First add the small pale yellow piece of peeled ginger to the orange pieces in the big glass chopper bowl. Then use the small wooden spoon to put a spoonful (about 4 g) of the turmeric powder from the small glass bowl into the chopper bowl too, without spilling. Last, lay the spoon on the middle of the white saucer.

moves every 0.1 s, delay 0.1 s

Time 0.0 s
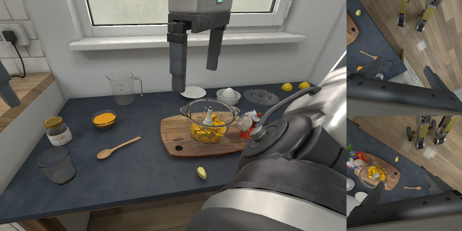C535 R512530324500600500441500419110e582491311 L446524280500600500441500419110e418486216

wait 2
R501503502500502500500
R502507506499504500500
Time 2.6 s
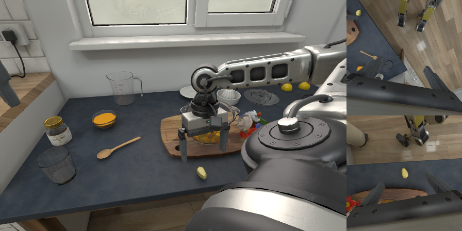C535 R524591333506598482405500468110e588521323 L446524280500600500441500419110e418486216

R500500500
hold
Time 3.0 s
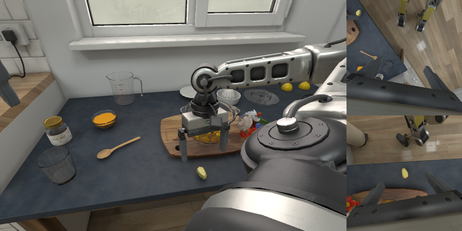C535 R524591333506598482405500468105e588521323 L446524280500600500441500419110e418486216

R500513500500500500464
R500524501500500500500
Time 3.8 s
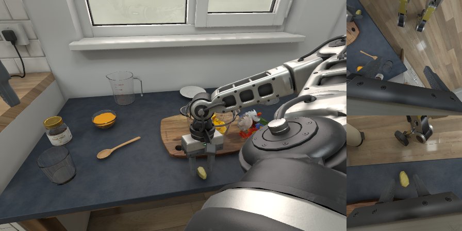C535 R524611333506598482405500470047e583524329 L446524280500600500441500419110e418486216

hold
hold
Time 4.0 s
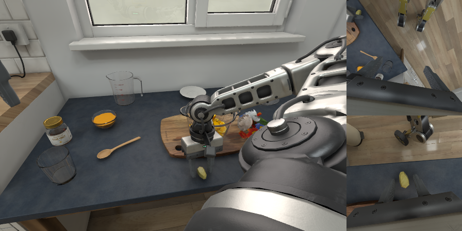C535 R524613333506598482405500470047e583524329 L446524280500600500441500419110e418486216

R500499500500500500474
hold
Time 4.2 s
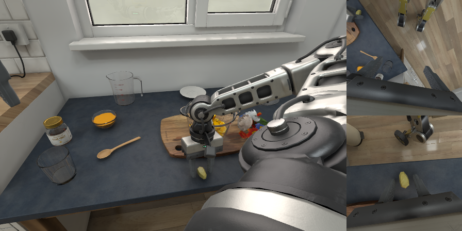C535 R524613333506598482405500470042e583524329 L446524280500600500441500419110e418486216

hold
R500500500
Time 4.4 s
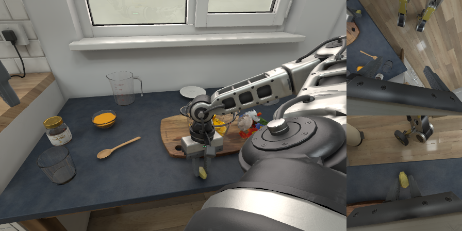C535 R524612333506598482405500470024e583524329 L446524280500600500441500419110e418486216

hold
R500500500500500500496
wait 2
R500495500
R500488500
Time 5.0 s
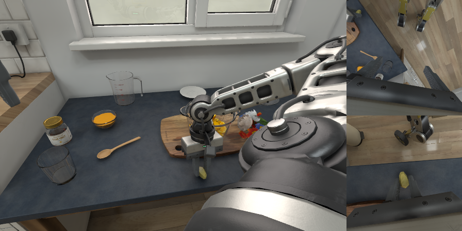C535 R524612333506598482405500470024e583524329 L446524280500600500441500419110e418486216

R500477500500501500500
R499466501501502500500
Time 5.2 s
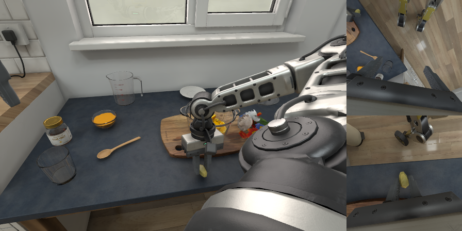C535 R524609333506598482405500470024e583524328 L446524280500600500441500419110e418486216

R500456501502504500500e513493485
R500451501503505501500e514495483
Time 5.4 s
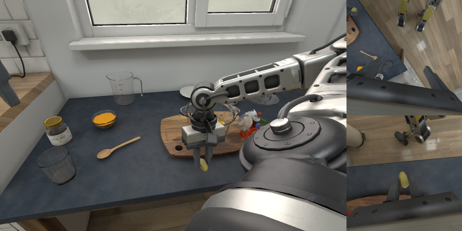C535 R524601333505598483404500472024e585522326 L446524280500600500441500419110e418486216

R501449505503506501500
R503450511504508500500
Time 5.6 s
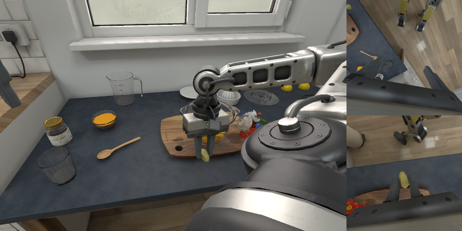C535 R524590334504599485403500476024e589521322 L446524280500600500441500419110e418486216

R507457523505509500500
R511467535505510501500
